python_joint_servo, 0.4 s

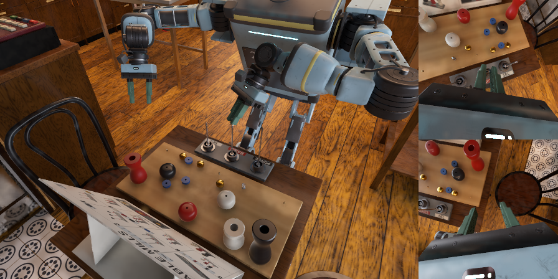R joints 103 76 -71 121 80 -68 20, 503 -334 946, 43 21 -88, 43 -90 0, 51. L joints 117 26 -89 129 -125 81 -104, 443 2 944, 49 -29 -82, -50 -87 0, 10. Torso joints 388. Base. Camera 1007 301 1430, -61 -43 -66, -54 84 -5
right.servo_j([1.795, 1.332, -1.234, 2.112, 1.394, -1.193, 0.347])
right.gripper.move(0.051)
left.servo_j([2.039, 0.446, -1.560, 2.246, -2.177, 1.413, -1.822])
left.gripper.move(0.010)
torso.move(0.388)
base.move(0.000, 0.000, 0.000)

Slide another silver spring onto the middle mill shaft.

left.servo_j([1.942, 0.449, -1.646, 2.229, -2.330, 1.364, -1.804])
left.gripper.move(0.000)
